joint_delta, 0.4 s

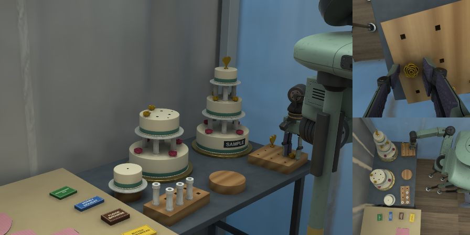R joints 98 92 -89 124 -88 90 -68, 553 -234 57, 0 0 -100, 100 8 0, 42. Torso joints 612. Base. Camera -648 1083 727, 81 -51 -30, -53 -85 2

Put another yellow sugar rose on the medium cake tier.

R498501500499501502500482
